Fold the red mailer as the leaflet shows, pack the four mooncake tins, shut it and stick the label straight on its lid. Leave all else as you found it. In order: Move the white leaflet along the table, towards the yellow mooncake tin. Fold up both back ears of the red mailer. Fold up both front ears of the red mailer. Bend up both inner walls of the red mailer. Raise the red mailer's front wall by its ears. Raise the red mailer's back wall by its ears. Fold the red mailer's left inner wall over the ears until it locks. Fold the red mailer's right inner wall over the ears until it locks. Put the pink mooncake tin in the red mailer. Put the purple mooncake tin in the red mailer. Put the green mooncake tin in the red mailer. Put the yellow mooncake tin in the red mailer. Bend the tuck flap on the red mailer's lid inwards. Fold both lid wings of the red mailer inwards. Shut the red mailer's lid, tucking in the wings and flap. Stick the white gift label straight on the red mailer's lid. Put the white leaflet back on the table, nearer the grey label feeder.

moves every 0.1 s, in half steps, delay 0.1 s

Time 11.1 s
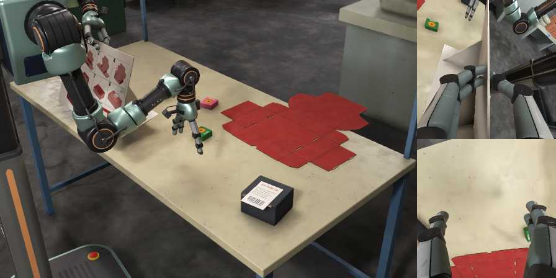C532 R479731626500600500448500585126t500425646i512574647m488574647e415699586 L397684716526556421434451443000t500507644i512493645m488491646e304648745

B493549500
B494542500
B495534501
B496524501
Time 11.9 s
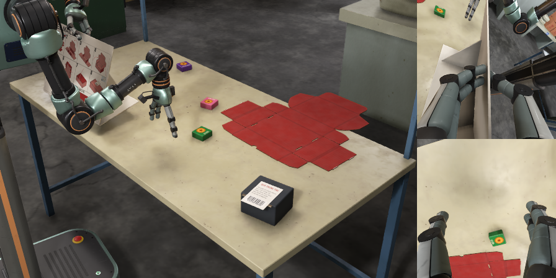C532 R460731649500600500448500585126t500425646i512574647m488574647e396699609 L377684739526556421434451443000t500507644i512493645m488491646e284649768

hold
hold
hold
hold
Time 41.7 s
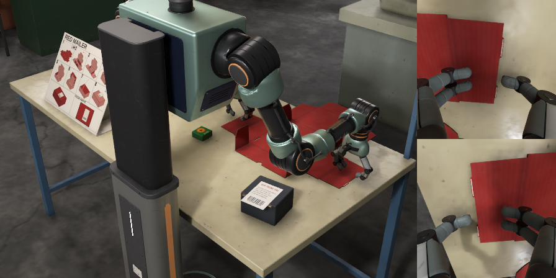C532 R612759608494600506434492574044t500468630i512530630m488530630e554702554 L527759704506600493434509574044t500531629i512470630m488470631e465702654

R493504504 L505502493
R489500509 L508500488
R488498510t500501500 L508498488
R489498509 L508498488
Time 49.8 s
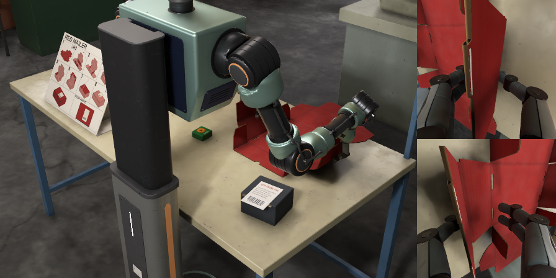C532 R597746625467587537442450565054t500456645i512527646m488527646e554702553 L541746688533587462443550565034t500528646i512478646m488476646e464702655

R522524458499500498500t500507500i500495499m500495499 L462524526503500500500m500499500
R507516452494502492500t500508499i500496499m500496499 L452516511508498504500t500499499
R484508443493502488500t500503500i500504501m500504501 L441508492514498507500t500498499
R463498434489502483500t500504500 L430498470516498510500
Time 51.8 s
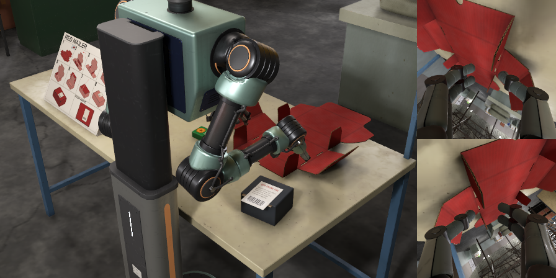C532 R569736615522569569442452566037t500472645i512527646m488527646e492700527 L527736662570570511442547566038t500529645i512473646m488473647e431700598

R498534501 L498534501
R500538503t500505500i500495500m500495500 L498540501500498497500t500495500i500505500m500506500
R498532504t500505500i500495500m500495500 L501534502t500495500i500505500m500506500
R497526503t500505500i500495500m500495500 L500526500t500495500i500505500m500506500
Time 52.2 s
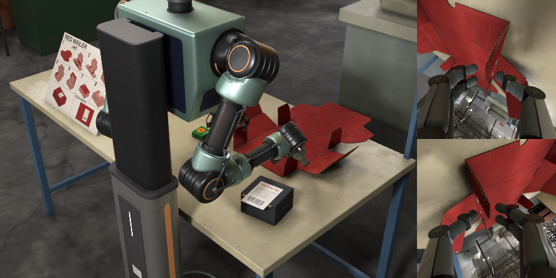C532 R569743615520569570442451565027t500478645i512522646m488522646e494701526 L527743662571569512442549565028t500523645i512478646m488478647e429701600

R498518501t500505500i500495500m500495500 L500516500t500495500i500505500m500506500
R500508500t500505500i500495500m500495500 L499508498t500495500i500505500m500506500
R500502500500498500500t500505500i500495500m500495500 Lt500495500i500505500m500506500
Rt500505500i500495500m500495500 Lt500495500i500505500m500506500
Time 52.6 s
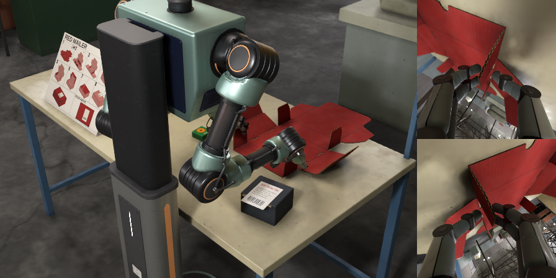C532 R568746616520569570442451565015t500484645i512516647m488516647e494701526 L527746662571569512442549565015t500517645i512484647m488485647e428701600

Rt500505500i500495500m500495500 L500500500t500495500i500505500m500506500
Rt500505500i500495500m500495500 Lt500495500i500505500m500506500
Rt500505500i500495500m500495500 Lt500495500i500505500m500506500
Rt500499500i500495500m500498500 Lt500501500i500505500m500501499
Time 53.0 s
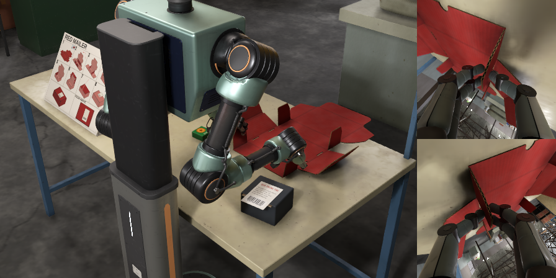C532 R568746616520569570442451565004t500489646i512510647m488511647e495701526 L527746662571569512442549565005t500512646i512490647m488491648e428701600

Rt500499500i500495500m500500499 Li500505500
Rt500507497i500497498m500494497 Lt500493497i500503498m500507497
Rt500518492i500490495m500487495 Lt500482492i500510495m500515494
Rt500526485i500484491m500480491 Lt500473486i500516491m500522490
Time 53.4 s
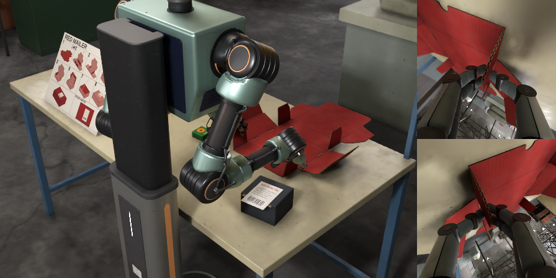C532 R568746616520569570441451565001t500490645i512505646m488510646e495701526 L527746663571569512442548565001t500511645i512495646m488492647e428701600

Rt500527484i500482490m500478489 Lt500473484i500517491m500524488
Rm500477489 Li500516491m500524487
Rt500525485 L499498498499500498500
Lt500475485
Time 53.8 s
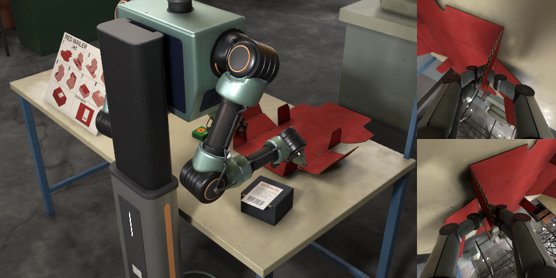C532 R569746616520569570441451565000t500493644i512505645m488510647e495701526 L527746663571569512442548566000t500509645i512496645m488492647e428701600

hold
hold
R506498508491494511500 L508496506491508511500
R516496516480486522500 L517494514481514521500
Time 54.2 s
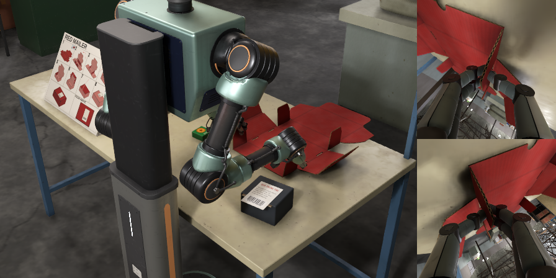C532 R569746616520569570441451565000t500493644i512505645m488509647e495701526 L527746663571569512442549565000t500509645i512496645m488492647e428701601

R523496518478482526500 L522494520478518524500
R523496518478482526500 L521494522476518525500
R521498516476482525500 L518496519476518525500
R520498517478482526500 L518496516476518525500i500518489m500523488
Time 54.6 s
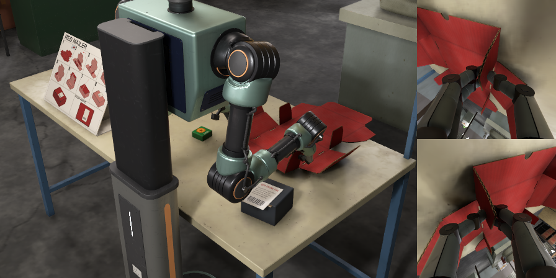C532 R573746619496582557442452565000t500493644i512506646m488508646e512707533 L531745666557582490442549565000t500508644i512495645m488493647e437707617

R518500516478482526500t500523486i500480488m500479489 L518498516476520525500
R518502516476480528500 L520500517476520525500
R520506517476480525500 L520504517476518525500t500477487i500521488m500522489
R521508519476482525500t500521488i500477487 L519506520476518525500
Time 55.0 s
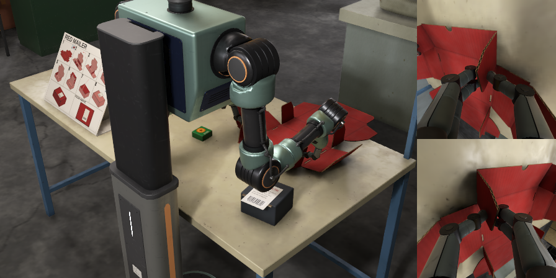C532 R576746622473587541442451565000t500495643i512508647m488508646e531708545 L535746670538587469442549565000t500507643i512493646m488494646e451708634

R522516520479482525500 L522514520478518524500i500523487
R525524524478482524500t500520489i500474485 L525524524478518524500
R524536522480484522500 L526534522481516524500t500480489i500525485
R521544522481484521500t500517491i500471484 L524542519482516523500i500528484
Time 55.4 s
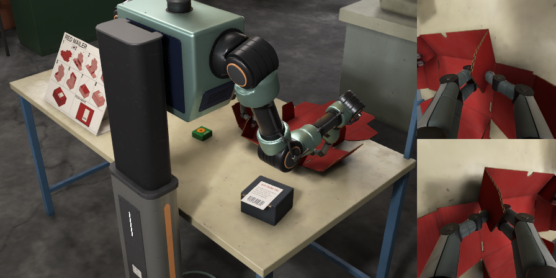C532 R581747627453586523442451565000t500497642i512511647m488508646e548703560 L539747674518585451442550565000t500505642i512490647m488493647e468703649

R514546514481486518500 L516546513484514521500t500484492i500530483m500523488
R511540509483488514500t500514494i500468482m500477488 L512542508486514517500
R507528505488490510500 L505530506490512513500t500485493i500532481m500523487
R502518499
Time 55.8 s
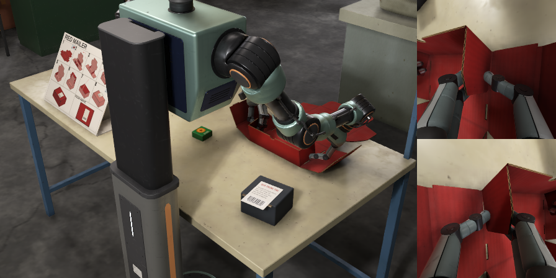C532 R585754630440580507443451566000t500498641i512513648m488508647e561693573 L544754677500579439442549564000t500503641i512488647m488494647e483693660

R498510494500496500500t500514493i500467481
R496508493
Lt500485493i500533480
R498506494502500496500t500508496i500478490m500486493 L493508498503500497500t500491496i500521490m500514493
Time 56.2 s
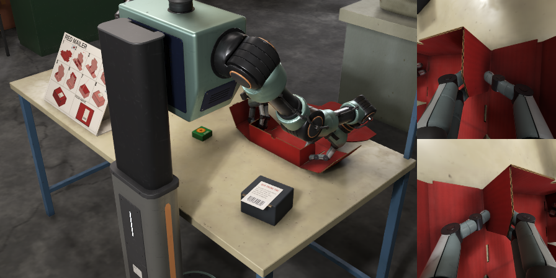C532 R585755631438578505443451566000t500498642i512513648m488508647e564689576 L544755677498579438441549565000t500504642i512488647m488494647e486690663

R498502494503502495500t500501500i500496499m500498499 L493502498505498496500t500498499i500504499m500502499
R496496493505502493500t500499500i500501500m500501500 L490496498506498495500t500501500i500499500m500499500
R495492494505502493500t500497500i500502500m500502500 L491492495505498493500t500503500i500498499m500498499
R493490495506504492500t500496500i500502499m500502499 L493490495506496492500t500504500i500498499m500498499
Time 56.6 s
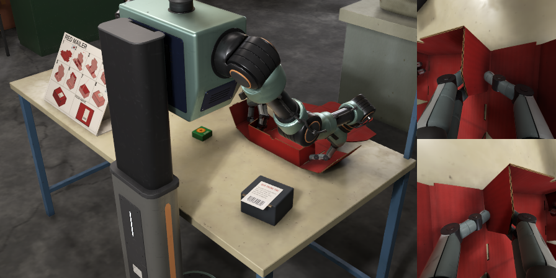C532 R585754630440580507443452566000t500497642i512516649m488511648e562691574 L543754677501580440442549565000t500505642i512485648m488491648e484692661

R495488497508506491500t500492501i500504499m500506499 L496488495508494491500t500508501i500496499m500493499
R496484495509506489500t500481502i500511498m500514499 L497484497509494489500t500519502i500488499m500483499
R500480497511508488500t500482503i500510499m500514500 L499480498509492489500t500517503m500484500
R505478503511510488500t500486502i500506499 L503476503511490488500t500512502i500493500m500489500
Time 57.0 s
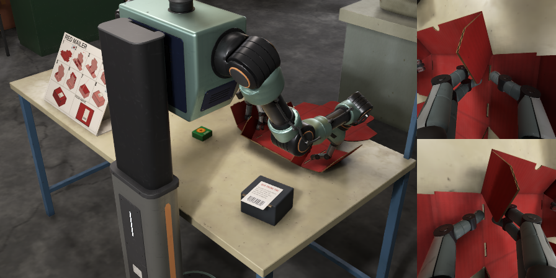C532 R584751630447583514442452566020t500483643i512522647m488519647e557696569 L543751677509583445442549565021t500518644i512478647m488481647e478697657

R513474513513510487500 L513474513513490487500
R522470520514510486500 L522472520511490485500t500503501
R530468527514510486500 L530468527513490484500
R533468530513510487500 L532468528514490486500
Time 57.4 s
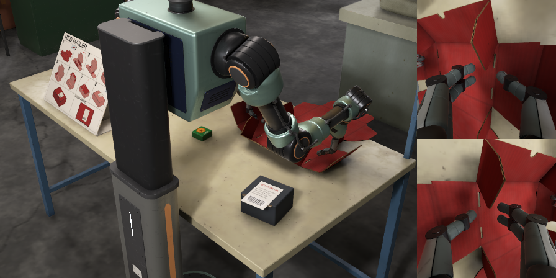C532 R588746633457586526442452566035t500474645i512526646m488526647e554699565 L546745680521586454442549565035t500526645i512474647m488474647e475699655

R534466531514512486500 L533466530514488486500
R528472524511510488500t500499501 L528470524511490488500
R513484513506504492500 L513482513
R503494503 L503494503
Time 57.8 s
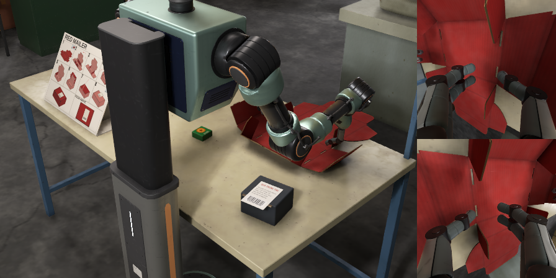C532 R596740639467587536442451566036t500473645i512526646m488526647e555698566 L553739686532587463442549565036t500527646i512474647m488474647e475699655

hold
L499500498500500497500
hold
R497498497 L499498498500500500500
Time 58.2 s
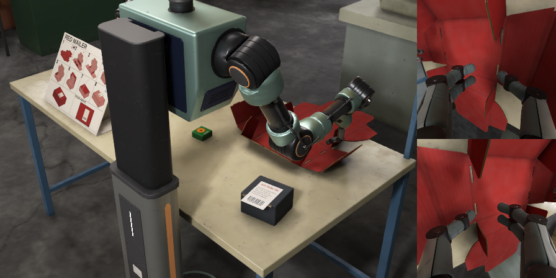C532 R596740640468587536442452565036t500473646i512526646m488526647e555698566 L554739687533587464442549565036t500527646i512474647m488474647e475699656

R505500503t500506500i500495500m500494500 L505500506t500495500i500506500m500506500
R521506519498500501500 L522506520
R537510532t500506500 L537510532500500503500t500495500i500506500m500506500
R542510538500498503500t500506500i500495500m500494500 L544510537500502503500t500495500i500506500m500506500
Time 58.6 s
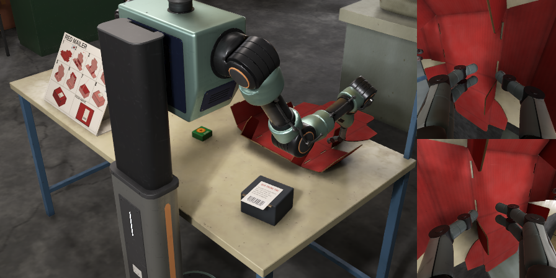C532 R599741642467587536442452566027t500478646i512522646m488522647e557696568 L557740690532587463442549565027t500523646i512478647m488478647e477697658

R545510538t500506500i500495500m500494500 L543512539498502501500t500495500i500506500m500506500
R544510537498500501500t500506500i500495500m500494500 L542512538498500501500t500495500i500506500m500506500
R538510533498500501500t500506500i500495500m500494500 L538510533500500503500t500495500i500506500m500506500
R530510527t500506500i500495500m500494500 L530512527t500495500i500506500m500506500
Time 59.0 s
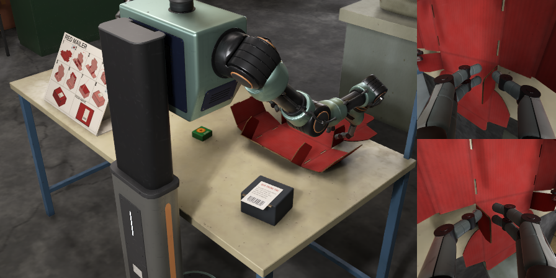C532 R609743651465587535443451566014t500485646i512517646m488515647e568686577 L567743698530587462442549565015t500517646i512485647m488485647e488686666

R521512516t500506500i500495500m500494500 L521512519t500495500i500506500m500506500
R509508505500500500500t500506500i500495500m500494500 L508506506t500495500i500506500m500506500
Rt500506500i500495500m500494500 L500500500t500495500i500506500m500506500
Rt500501499i500495500m500499499 Lt500495500i500505500
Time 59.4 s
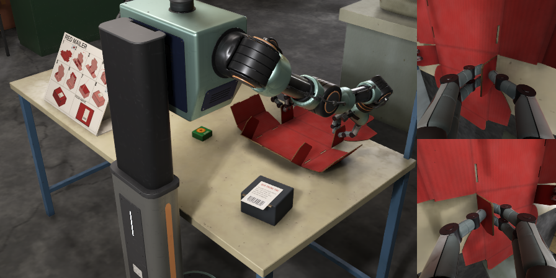C532 R613746654464587534443450565002t500491646i512511647m488510648e576674583 L571746702529587462441548565002t500511646i512492647m488492647e495676672

Rt500504498i500498499m500496498 Lt500492497i500507497m500507497
R495498497t500515492i500491495m500488494 Lt500482490i500514492m500514492
Rt500525486i500484492m500480491 Lt500474483i500521487m500521487
Rt500528482i500480489m500477488 Li500521488m500521488
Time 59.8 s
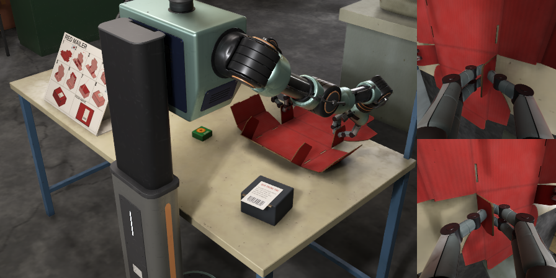C532 R613746654464587534443451565000t500493645i512509646m488508647e576674583 L571746702529588462441548565000t500509645i512494647m488494647e495676672

Rt500527483i500480490m500477488 Lt500475484i500522488m500522488
Rt500526484 L496496495t500475485
hold
hold
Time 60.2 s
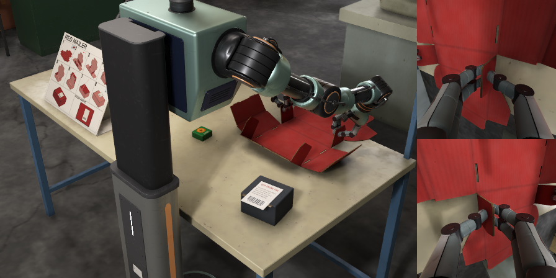C532 R613746654464587534443451565000t500494645i512509646m488508647e575674583 L571746702529588462441548565000t500508644i512494646m488494646e495676672

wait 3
R495494497 L496494495
R493492495 L495494494
hold
hold
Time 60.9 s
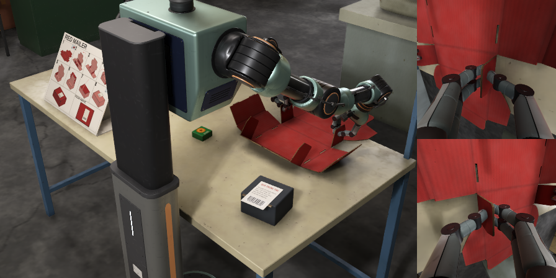C532 R613746654465587534443451565000t500494645i512509646m488508647e575675583 L571746702530588462441548565000t500508644i512494646m488494646e495677672

R496498498
hold
R493496495503502497500 L495496494502498496500
R488496489508506491500 L490496488506496492500
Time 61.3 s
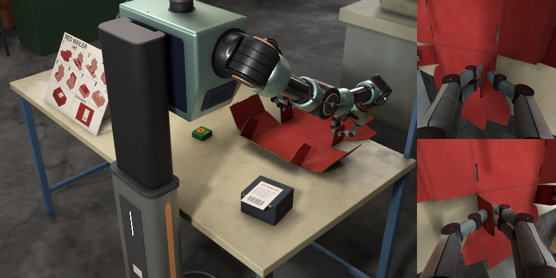C532 R613746654464587534443451565000t500494645i512509646m488508647e575675583 L570746702529588462441548565000t500508644i512494646m488494646e495677672

R482496484511508488500 L484496484509492489500
R482492484512510490500 L483494483511492488500
R480494485514512486500 L482494481513490484500
R476498481517514480500t500525485i500480490m500476487 L478498477516486479500
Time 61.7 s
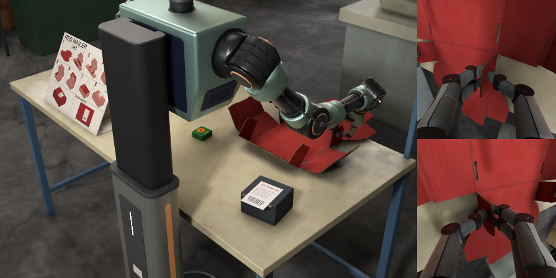C532 R610745652473587542442451565000t500494645i512509646m488509647e566688575 L568745699537588469442548566000t500508644i512494646m488494647e487688665

R470498476522516479500 L473500473519482476500
R468498474523518478500 L471498472522482476500
R470500473520518478500 L470500470520484478500i500520489m500524486
R470506473516514482500i500482491m500474486 L471506472516486479500
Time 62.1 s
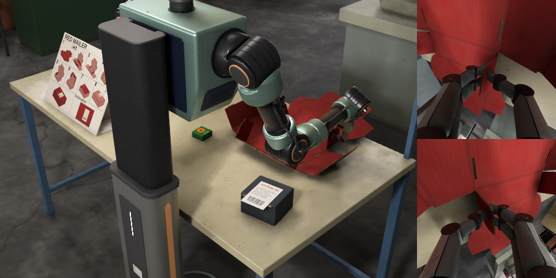C532 R605745647492583556442451565000t500494645i512507645m488509648e550701562 L563745695553584487441548566000t500508644i512495646m488492647e472702650

R475508479513510487500 L476510478511490485500
R487504490508506494500i500483491m500472484 Lt500476486i500519490m500526485
L499502496
hold
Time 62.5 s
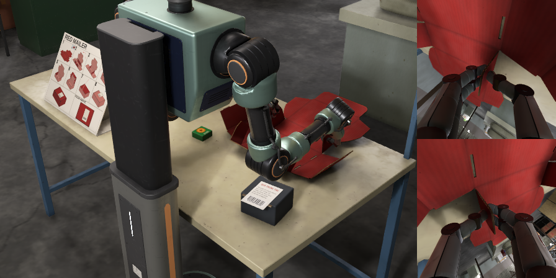C532 R600746643505578563442451565000t500495644i512507645m488510648e538706554 L559746691562578498442548566000t500507644i512495646m488491648e463706640

hold
Lt500477487m500528484
hold
R495504497t500520489i500486493m500476487 L495504494t500481490i500516492m500523487
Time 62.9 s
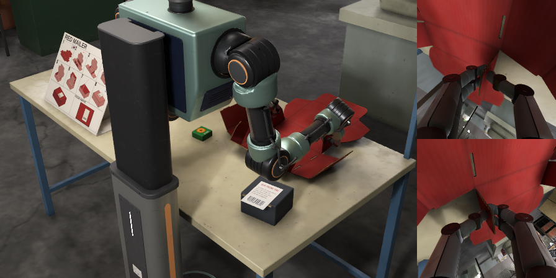C532 R601746643505578563442451565000t500495644i512507645m488510648e538706554 L559746691562579498442548566000t500507644i512495646m488491648e463706640

R485512489t500517491i500488495m500478488 L487512487t500483492i500514494m500521489
R477520482498498504500t500515492i500490495m500479489 L479520481498502501500t500485493i500512494m500520489
R475526479494496508500t500513494i500490496m500480490 L476526478494504505500t500487494i500512495m500519490
R478528480491494511500t500512495 L481530480489506509500t500489495i500512495
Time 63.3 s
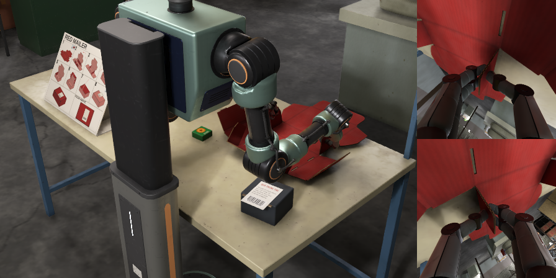C532 R598747641504578563442451565000t500496644i512508646m488511648e536707552 L556747689562579497442548566000t500507644i512495646m488491648e461707638

R479536481487490516500t500510496 L479536481484510516500t500490497i500512495
R480544483483486520500t500508497i500489495 L479544484484514521500t500493498
R486544486480486519500m500479489 L484546487482514523500t500494499
R488538489484488516500t500508497 L488542489484510518500t500495498i500514493m500522489
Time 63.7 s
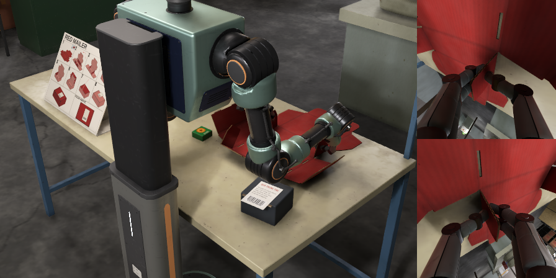C532 R594751638493582557442450565000t500496644i512510646m488511648e539706553 L553751685555583487443548566000t500505643i512493648m488489648e461706641

R489524493491494511500m500482491 L491528492491506511500
R492514496t500512495i500491497m500485494
Rt500514494i500494498m500488496 Lt500491497i500512494m500515494
hold
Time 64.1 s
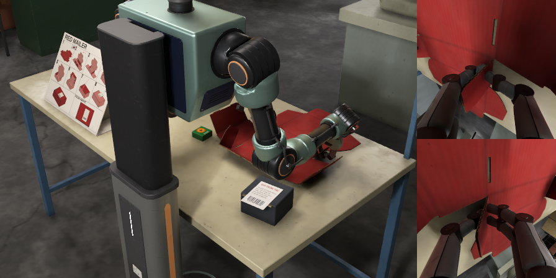C532 R593755636484585551443450565000t500492646i512507645m488505645e543705554 L552754685548585479442548566000t500505642i512493647m488490648e464705644

L495516494
Rt500508497i500497499m500494498 Lt500486493i500518491m500521490
Rt500501500i500499500m500499500 Lt500480488i500523487m500526486
Rt500499500i500501500m500501500 Li500524487m500527486
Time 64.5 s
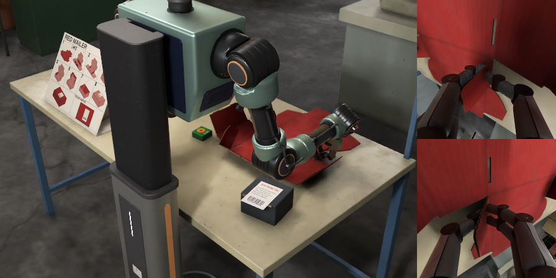C532 R593755636484585550443451565000t500491647i512507645m488505645e543705554 L551754685548585479442548566000t500504642i512492647m488490648e464705644

Rt500498500i500503500m500503500
Rt500497499i500504500m500504500
Rt500491499i500508500m500508500
Rt500485499i500513501m500514501
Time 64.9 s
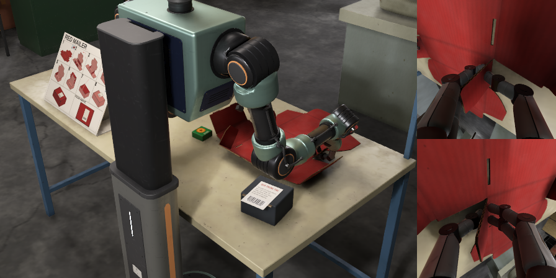C532 R592756636484585550443450566004t500489646i512510645m488509646e543705555 L551754684548585479442548566000t500503641i512492647m488490648e464705644

Rt500484499i500509501m500511501
Rt500485500m500506501
Rt500487501
R500498497501502502500t500489502
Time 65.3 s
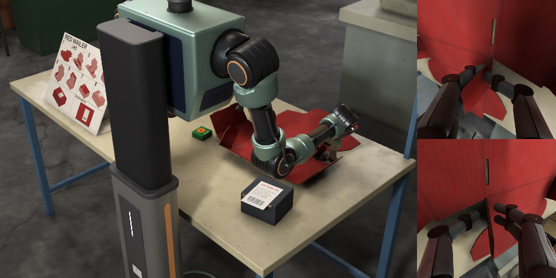C532 R592756637484585550443450565024t500479643i512520646m488520647e542705555 L551754684548585479442549566000t500503641i512492647m488490648e464705644

R499488496501504504500t500490503
R499468493503510510500t500492503
R501444492506518516500t500496503
R498428488506522523500t500505501
